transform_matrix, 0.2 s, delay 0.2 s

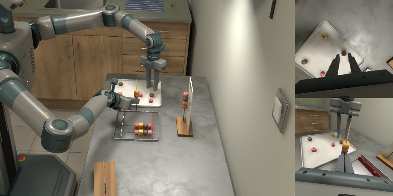R 638 -28 60, 54 72 -44, 80 -60 0, 2. L 714 108 62, 0 0 -100, 80 -60 0, 34. Base. Camera 695 -1573 1005, 0 86 -51, 100 2 3
right matrix: 0.263 0.798 0.543 0.638 0.348 -0.603 0.718 -0.028 0.900 0.000 -0.436 0.060; gripper: 0.002
left matrix: 0.600 0.800 -0.004 0.714 0.800 -0.600 -0.002 0.108 -0.004 -0.002 -1.000 0.062; gripper: 0.034
base: 0.000 0.000 0.000

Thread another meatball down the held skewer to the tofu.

right matrix: 0.266 0.797 0.542 0.638 0.349 -0.603 0.717 -0.028 0.899 -0.001 -0.438 0.058; gripper: 0.000
left matrix: 0.600 0.800 -0.003 0.714 0.800 -0.600 -0.002 0.108 -0.003 -0.001 -1.000 0.020
